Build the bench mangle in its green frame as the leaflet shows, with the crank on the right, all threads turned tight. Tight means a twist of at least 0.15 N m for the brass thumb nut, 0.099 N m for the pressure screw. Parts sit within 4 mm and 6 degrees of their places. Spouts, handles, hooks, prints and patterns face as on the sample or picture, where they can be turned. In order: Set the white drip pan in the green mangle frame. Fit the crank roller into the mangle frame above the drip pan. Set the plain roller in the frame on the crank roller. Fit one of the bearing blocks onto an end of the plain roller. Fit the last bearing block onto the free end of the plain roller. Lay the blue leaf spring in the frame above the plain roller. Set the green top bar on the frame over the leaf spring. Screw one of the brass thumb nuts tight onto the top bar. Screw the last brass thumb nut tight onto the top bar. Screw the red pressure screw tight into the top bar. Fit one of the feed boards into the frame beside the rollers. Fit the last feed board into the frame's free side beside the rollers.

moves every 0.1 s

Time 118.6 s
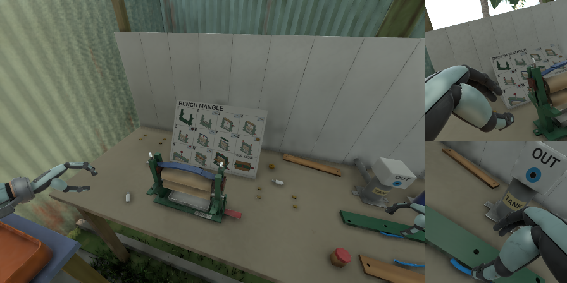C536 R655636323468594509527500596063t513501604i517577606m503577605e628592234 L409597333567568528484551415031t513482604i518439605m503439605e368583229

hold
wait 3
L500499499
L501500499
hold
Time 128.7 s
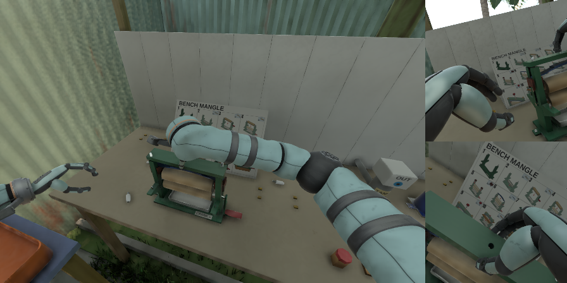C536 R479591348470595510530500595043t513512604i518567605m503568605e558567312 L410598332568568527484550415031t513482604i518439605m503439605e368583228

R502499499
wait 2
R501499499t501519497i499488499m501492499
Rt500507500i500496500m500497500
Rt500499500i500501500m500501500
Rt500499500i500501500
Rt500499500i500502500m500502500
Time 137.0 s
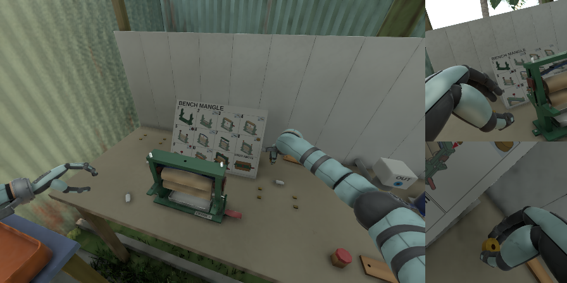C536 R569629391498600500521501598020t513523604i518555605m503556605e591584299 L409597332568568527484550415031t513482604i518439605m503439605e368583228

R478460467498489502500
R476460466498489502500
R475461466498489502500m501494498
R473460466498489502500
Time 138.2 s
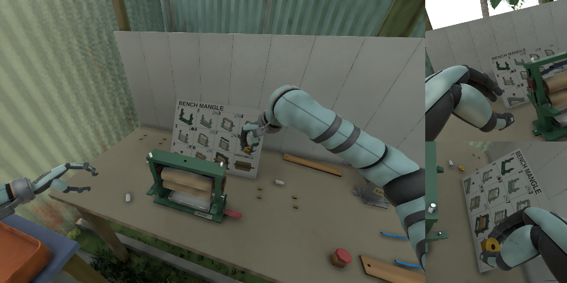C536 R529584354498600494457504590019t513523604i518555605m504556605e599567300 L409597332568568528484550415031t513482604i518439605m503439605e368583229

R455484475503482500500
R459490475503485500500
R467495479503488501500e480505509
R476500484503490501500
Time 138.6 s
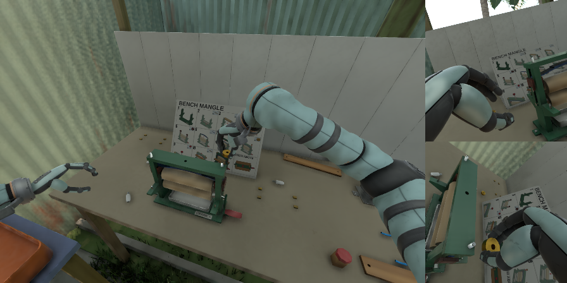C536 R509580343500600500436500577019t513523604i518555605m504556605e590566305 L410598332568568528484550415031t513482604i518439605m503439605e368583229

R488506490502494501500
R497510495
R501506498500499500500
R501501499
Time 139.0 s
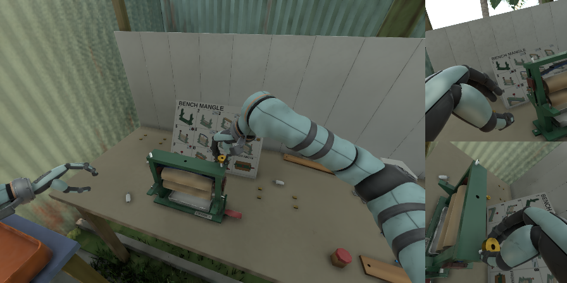C536 R507583342500600501433499574019t513523604i518555605m504556605e588569305 L410598332568568528484550415031t513482604i518439605m503439605e368583229

hold
hold
R502500500
R503502500501501500500
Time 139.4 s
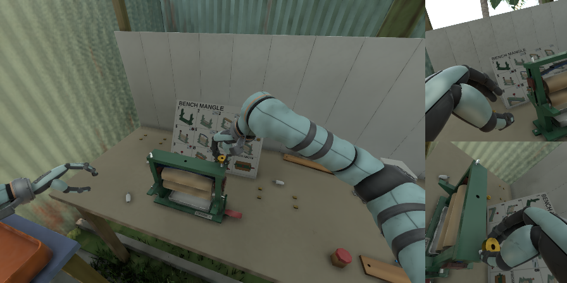C536 R507583342500600501433499574019t513523604i518555605m504556605e588569306 L410598332568568528484550415031t513482604i518439605m503439605e368583229

R502504500
R501505499
R501506499
R501505499
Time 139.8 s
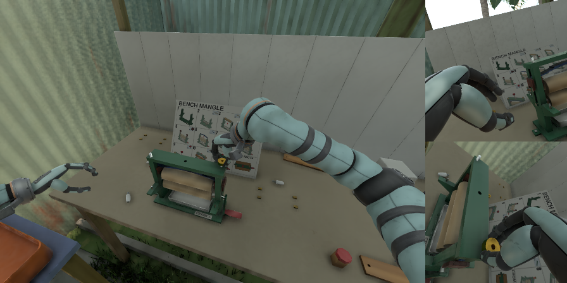C536 R507587342500600501433499575020t513523604i518555605m504556605e589571305 L410598332568568528484550415031t513482604i518439605m503439605e368583229

R501502499
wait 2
Rt500507498i500496499m500497499
Rt499500500i500499500m500499500
Rt500499500i500501500m500501500
Rt500499500i500502500m500502500
R506499504
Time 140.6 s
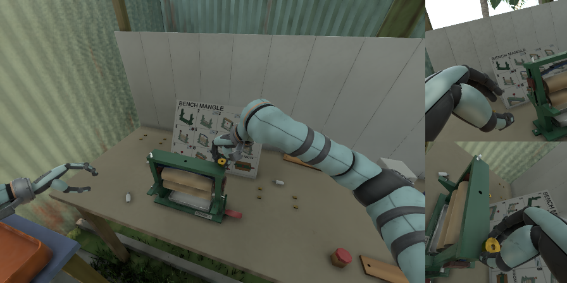C536 R507587342500600501433499575023t513521604i518556605m504557605e589572305 L410598332568568528484550415031t513482604i518439605m503439605e368583229

R515498512499500500500
R511498514499499500500
R494498509
R480498495t500499500
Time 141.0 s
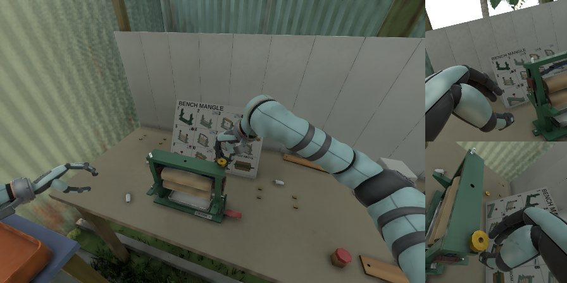C536 R508587347500600500433500574025t513521604i518557605m504558605e588572305 L409597332568568528484550415031t513482604i518439605m503439605e368583229

R474499478500499500500e484501506
R480498470t506504500e492502503
R495498474501499500500t510511500
R515499490500499500500t503505500i500501500
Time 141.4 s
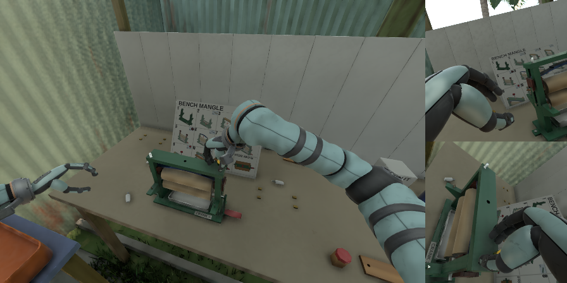C536 R502587338500600501432500573026t513519604i518557605m504558605e586571306 L410598332568568528484551415031t513482604i518439605m503439605e368583229

R530499510499499501500t500501500
R531499523500499501500 L504498500500500500500
R523500528500499500500
R506500521i499493499
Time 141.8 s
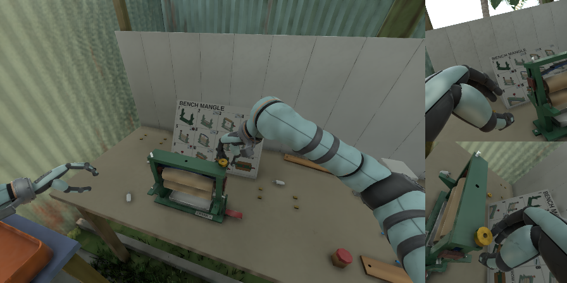C536 R513587346499600500430499572027t513520604i518560605m504559605e592573303 L410598332568568527484550415031t513482604i518439605m503439605e369583229

R484499506500499500500i499498500
R472498488
R471498474501499499500e485502506
R481498469t506503500
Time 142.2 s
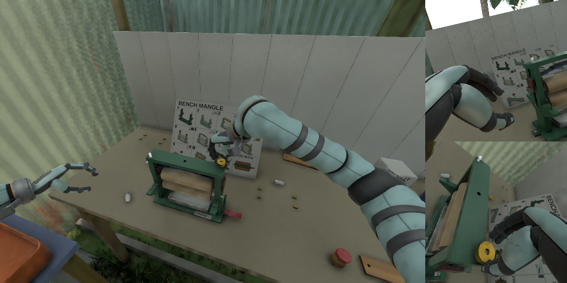C536 R505587345500600500430500571032t504514604i517558605m504559605e585572306 L410598332568568527484550415031t513482604i518439605m503439605e368583228

R498498475500499500500t510510500 L499498498
R516499491t503504500
R529499510500499501500
R529499524500498501500t499500500
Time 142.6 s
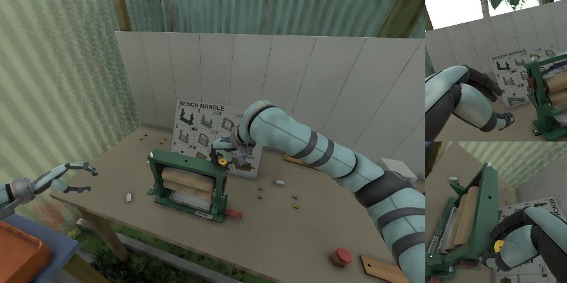C536 R508587340500600501428499569029t514520605i517559605m504565607e591573304 L410598332568568528484551415031t513482604i518439605m503439605e369583229

R521500530
R505500521i500493499m499496499
R484499505500499500500i500498500
R473498488m499500500
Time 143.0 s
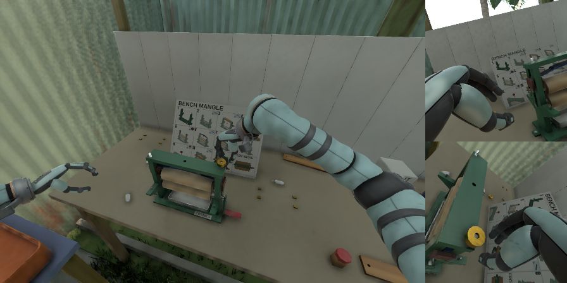C536 R509587348499600500427500568025t513520604i518558605m503558605e587573305 L409597332568568527484550415031t513482604i518439605m503439605e367583228

R473498472501499500500e485500506
R483498468m500501500e494502502
R499499475500499500500t510511500e505501498
R516499492t503505500e515502493
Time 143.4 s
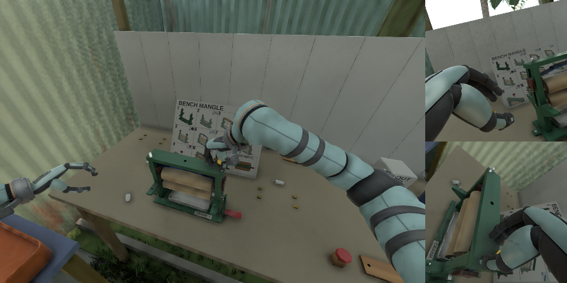C536 R503587337500600501426499567027t512519605i517558605m503559605e587573306 L410597332568568528484551415031t513482604i518439605m503439605e368583229

R529499512499499500500t501501500e518504491
R529499525500498500500
R519500530t499499500m500492499
R504500522500499500500
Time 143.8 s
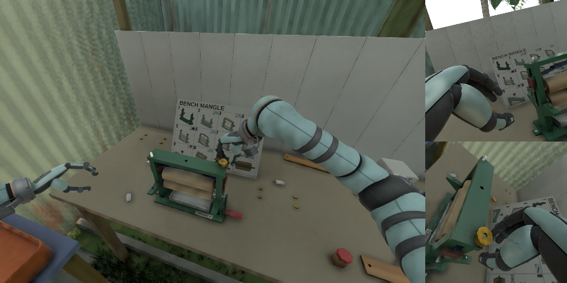C536 R512587346500600500424500565027t513520605i518560606m503560605e591574303 L410597332568568527484551415031t513482604i518439605m503439605e369583229

R484499504m500499500
R473498486
R474498472501499500500
R484498468
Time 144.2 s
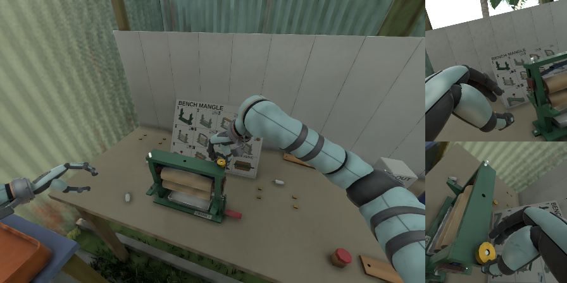C536 R503587342500600501423500564035t505510605i517558606m503559605e585573305 L409597332568568527484550415031t513482604i518439605m503439605e368583228

R500498475500499500500t510511500
R517499493t503505500e514505493
R528499513499499501500t501502500
R527499526t499500500
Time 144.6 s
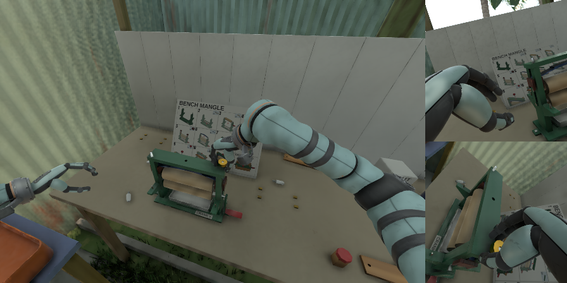C536 R509587340499600500422499563029t513521605i517559606m504565606e591574304 L410597332568568528484551415031t513482604i518439605m503439605e369583229

R518500531500499500500m500493499
R503500521
R484498503501499500500
R474498485
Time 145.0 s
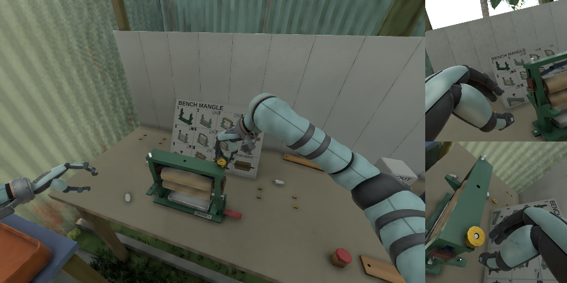C536 R508587348499600500421499562026t513520605i517559606m503558605e587574304 L409597332568568527484550415031t513482604i518439605m503439605e368583228

R475498471500499500500
R486499467500498500500t506503500e498502500
R501499475t510511500e506503496
R516499494t503504500e514503493
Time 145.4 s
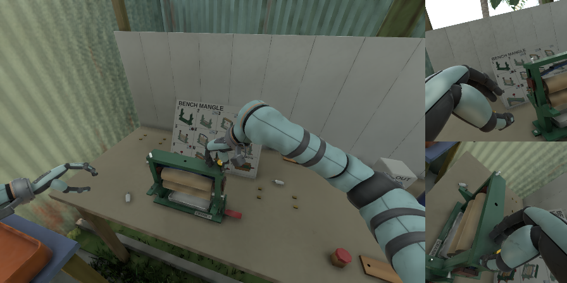C536 R504588337500600501420499560027t512519605i517558606m504558605e587574305 L410598332568568528484551415031t513482604i518439605m503439605e368583229

R527499514499499500500e515504492
R526499527
R517500531500499500500
R502500521
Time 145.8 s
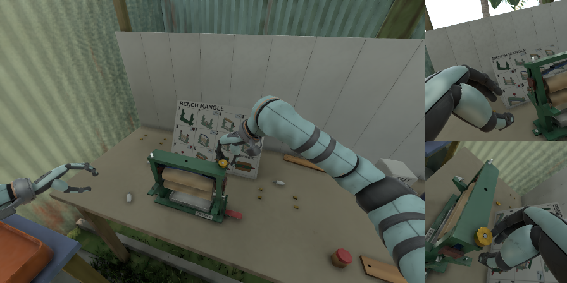C536 R512588347500600500419500559027t513520605i518560606m504559606e591576303 L410598332568568527484551415031t513482604i518439605m503439605e369584229

R484498503500499500500
R475498485
R476498470501499500500
R487498466
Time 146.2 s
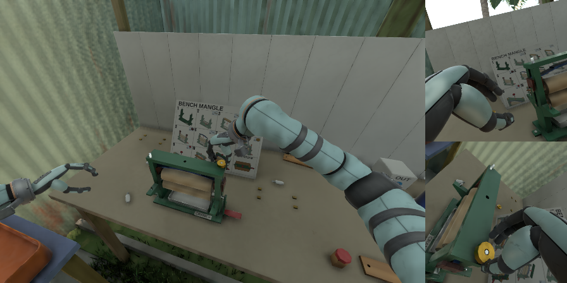C536 R505588345500600500419500558032t504514605i517558606m504558606e585575305 L409598332568568527484550415031t513482604i518439605m503439605e368584228

R502499474500499500500t510511500
R517499494t503504499
R527499516499499501500e513507493
R524499528499498501500t499500500
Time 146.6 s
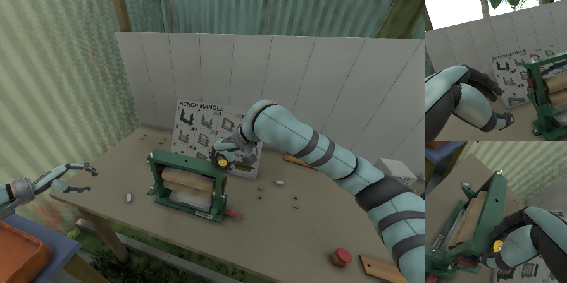C536 R507588338500600501418500557027t514521605i517558606m504562606e591576304 L410598332568568528484551415031t513482604i518439605m503439605e369584229

R515500532
R501500522m500497499
R484499502501499500500
R476498483
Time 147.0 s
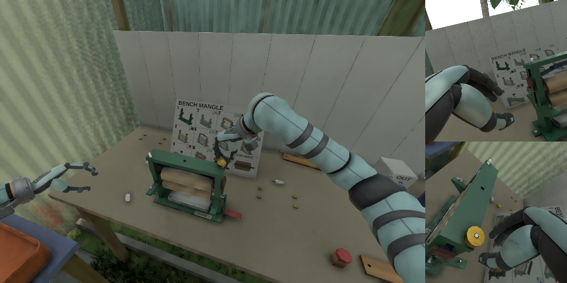C536 R508588348499600500416500555026t513520605i517559606m504558605e586575304 L409597332568568527484550415031t513482604i518439605m503439605e368583228

R477497468501499500500
R488498466500499500500
R503499475500499500500t510511499
R517499495t503504499e513505493
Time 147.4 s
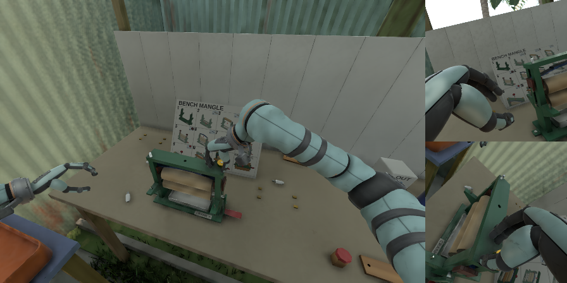C536 R503587337500600501416499554028t511518605i517558606m504558605e588575305 L409597332568568528484551415031t513482604i518439605m503439605e368583228

R526499517499499500500e511506493
R524499529t499499500
R516500535500499500500
R509501528m499495499
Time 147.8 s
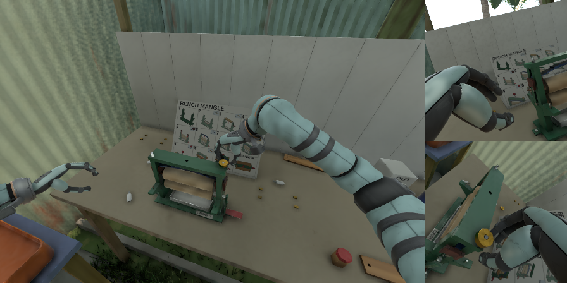C536 R512588347500600500414500552027t513520604i518561606m504559605e590576304 L410598333568568528484551415031t513482604i518439605m503439605e369583230

R503499512m500499499
Rm499500500
Rm500501500
hold
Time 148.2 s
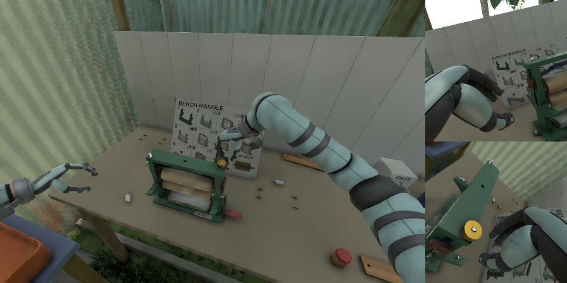C536 R512588350500600500414500552026t513520604i517558606m503558605e588576304 L409597332568568527484550415031t513482604i518439605m503439605e368583228

hold
hold
R502500501
hold
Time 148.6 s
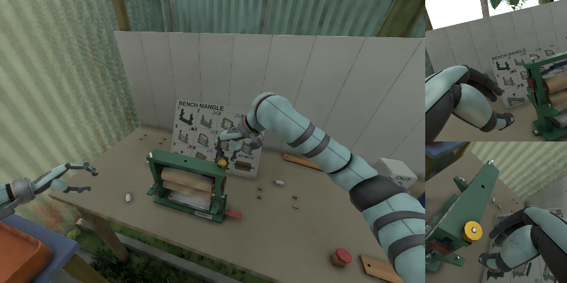C536 R512588350500600500414500552026t513520604i517558606m503559605e588576304 L410598332568568527484550415031t513482604i518439605m503439605e368583229

hold
hold
R489498493
R478499486
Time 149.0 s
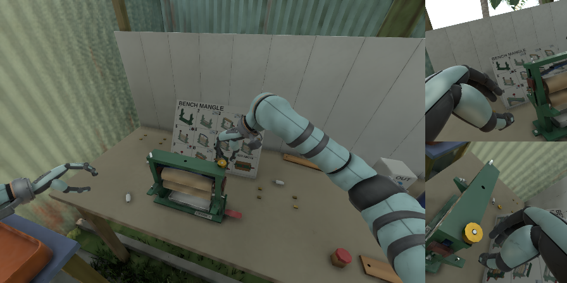C536 R509588349499600500414500552026t513520604i517558606m503559605e587576305 L409597332568568528484551415031t513482604i518439605m503439605e368583229

R478499474
R485498465
R496498468t511504501e506503497
R509497480500500500500t515509501e511505494
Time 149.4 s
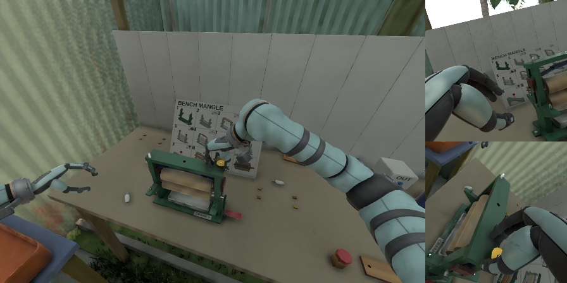C536 R503588337499600500414499552029t509517604i517558606m503559605e586576304 L409597332568568527484550415031t513482604i518439605m503439605e368583228

R521498504t505504500
R525499525t501501500
R520500536t499500500m499497500
R510501535m499492499
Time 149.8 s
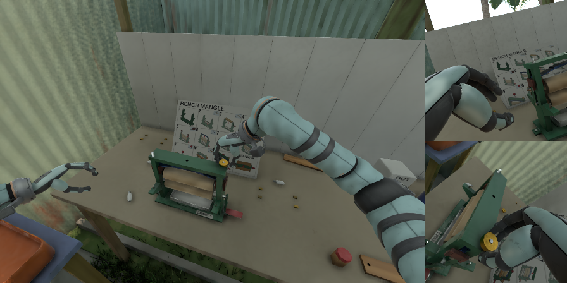C535 R511588344500600500414500551030t514521605i519563606m504564606e591576304 L410598333568568528484551415031t513482604i518439605m503439605e369584230

R494500515t499499500i499495499m499497499
R479498492i500499500m500499500
R476497472
R482497463
